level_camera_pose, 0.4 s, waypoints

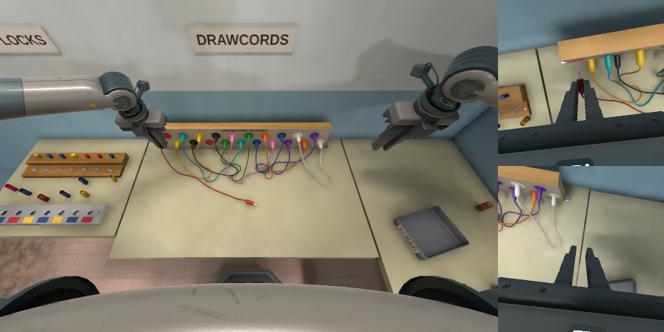R 387 456 377, 0 98 20, 100 0 0, 20. L -315 559 471, 0 98 19, 100 0 -1, 12. Base. Head 0 56. Camera 664, 0 83 56, 100 0 0
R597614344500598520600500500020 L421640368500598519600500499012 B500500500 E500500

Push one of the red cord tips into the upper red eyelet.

L421642371500598520600500500000
